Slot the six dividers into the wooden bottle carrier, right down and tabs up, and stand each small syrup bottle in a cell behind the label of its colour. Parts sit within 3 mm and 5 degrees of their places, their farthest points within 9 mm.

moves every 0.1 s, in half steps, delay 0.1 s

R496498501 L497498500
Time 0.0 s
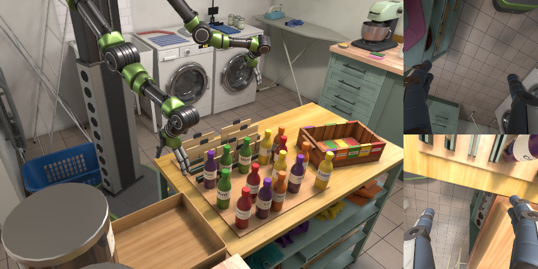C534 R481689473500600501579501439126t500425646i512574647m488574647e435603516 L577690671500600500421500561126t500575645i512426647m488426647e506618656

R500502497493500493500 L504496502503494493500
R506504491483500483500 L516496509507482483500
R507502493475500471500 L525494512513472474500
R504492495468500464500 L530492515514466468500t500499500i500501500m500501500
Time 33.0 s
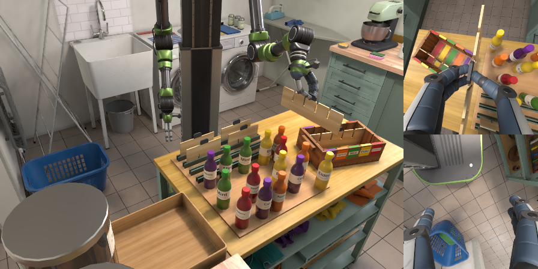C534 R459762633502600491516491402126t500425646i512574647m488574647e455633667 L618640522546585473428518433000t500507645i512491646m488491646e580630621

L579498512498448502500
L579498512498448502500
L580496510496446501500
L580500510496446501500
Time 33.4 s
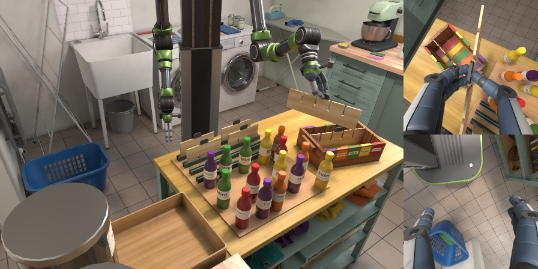C534 R459762633502600491516491402126t500425646i512574647m488574647e455633667 L631640523551585486449516415000t500507645i512491646m488491646e582628618

L579502512496446501500
L577504511496448501500
L577506511496448501500
L580512510496448499500
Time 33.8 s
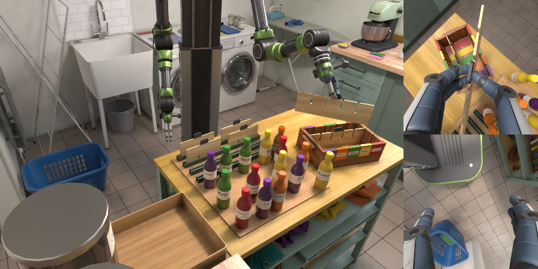C534 R459762633502600491516491402126t500425646i512574647m488574647e455633667 L643641525552586500476514404000t500507645i512491646m488491646e586626615

L579522512496448499500
L579534512496446499500
L579548512496448499500
L574570510496450499500
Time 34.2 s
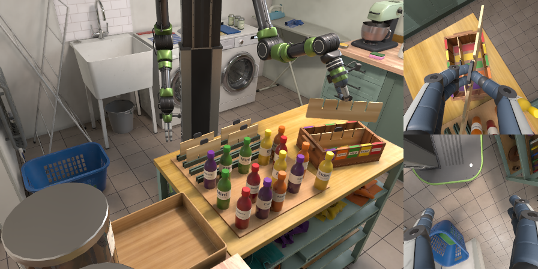C534 R459762633502600491516491402126t500425646i512574647m488574647e455633667 L656645527550586513504512401000t500507645i512491646m488491646e590623611

L568594509496456499500
L550604507496468499500
L531600507498478498500
L515570505
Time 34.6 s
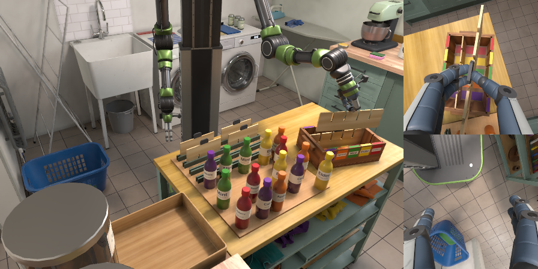C534 R459762633502600491516491402126t500425646i512574647m488574647e455633667 L666659528546586522526511404000t500507645i512491646m488491646e594620608

hold
hold
hold
hold
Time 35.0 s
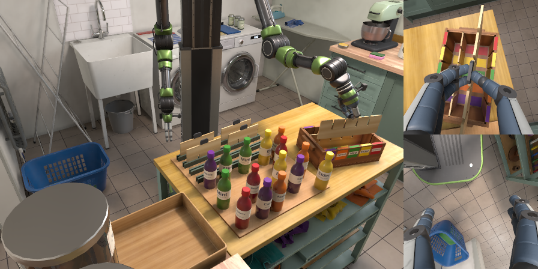C534 R459762633502600491516491402126t500425646i512574647m488574647e455633667 L668666528546586524530511405000t500507645i512491646m488491646e595619607

L498500502
hold
hold
L500506498504498501500
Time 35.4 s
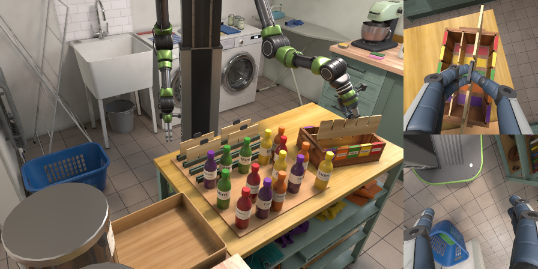C534 R459762633501600491516491402126t500425646i512574647m488574647e455633667 L667666528546586524530511405000t500507645i512491646m488491646e595619607

L500514498508496502500
L500516498508496502500
L500512498506496501500
L498512500
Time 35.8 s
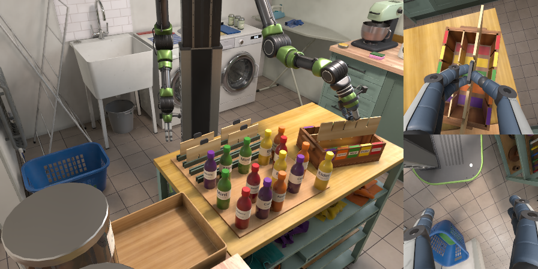C534 R459762633502600491516491402126t500425646i512574647m488574647e455633667 L668668528544585528531514406000t500507645i512491646m488491646e596617605

L498514502t500481490i500519490
L498518502
L498518502
L498516502
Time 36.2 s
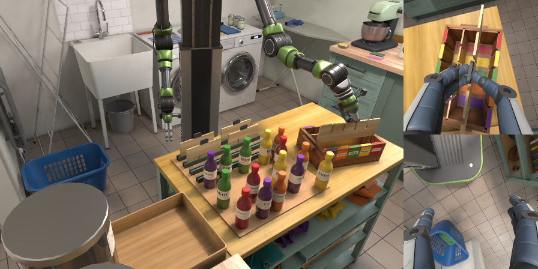C534 R459762633502600491516491402126t500425646i512574647m488574647e455633667 L668671527544585529532515406000t500507645i512491646m488491646e596616604

hold
hold
hold
hold
